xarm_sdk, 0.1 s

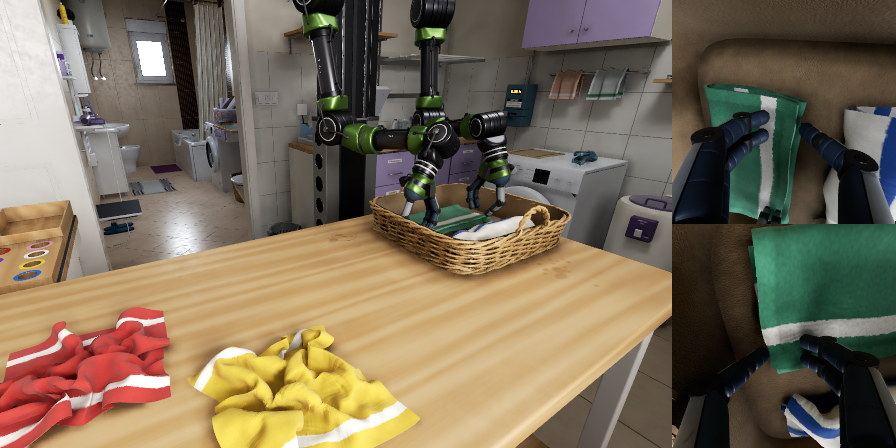R 474 -129 914, 1 9 -100, 1 100 9, 33, tips 0 -25 145, 12 25 146, -12 25 147. L 486 104 938, -20 0 -98, 98 -1 -20, 32, tips 0 25 146, 12 -24 147, -12 -24 147. Base. Camera 1113 -761 1263, -81 47 -36, 50 86 0
right.set_servo_cartesian([473.6, -128.9, 914.1, 175.1, 0.3, 179.1])
right.set_gripper_position(224)
right.move_thumb(0.0, -25.2, 144.9)
right.move_index(11.5, 25.2, 146.3)
right.move_middle(-11.5, 25.0, 146.6)
left.set_servo_cartesian([486.4, 103.6, 937.5, -168.2, 0.0, 89.4])
left.set_gripper_position(218)
left.move_thumb(0.0, 25.5, 145.7)
left.move_index(11.5, -24.2, 146.8)
left.move_middle(-11.5, -23.9, 146.9)
base.move(0.0, 0.0, 0.0)

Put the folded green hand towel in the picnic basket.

right.set_servo_cartesian([473.5, -125.3, 914.5, 175.1, 0.2, 179.1])
right.set_gripper_position(0)
right.move_thumb(0.0, 1.8, 132.9)
right.move_index(11.5, 3.2, 138.3)
right.move_middle(-11.5, 2.0, 138.6)
left.set_servo_cartesian([486.6, 103.7, 937.4, -168.2, 0.0, 89.4])
left.set_gripper_position(216)
left.move_thumb(0.0, 25.4, 145.7)
left.move_index(11.5, -24.4, 147.2)
left.move_middle(-11.5, -24.0, 147.3)
base.move(0.0, -0.1, 0.0)
